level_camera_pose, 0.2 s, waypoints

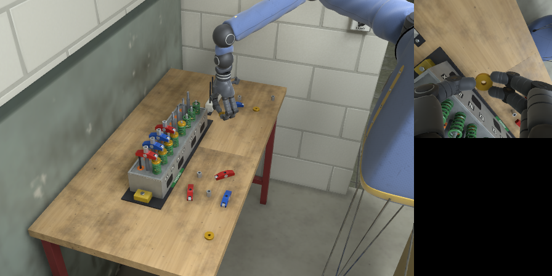R 71 1026 1554, 0 100 -1, 54 -1 -84, 23, tips 0 -24 158, 15 22 160, -15 21 160. Base. Camera 1162, 0 60 80, 100 0 0
R518756638500600499554499416023t500500500i500500500m500500500 B500500500

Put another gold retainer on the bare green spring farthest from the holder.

R506750636500600499554499416008t500504498i500496499m500496498
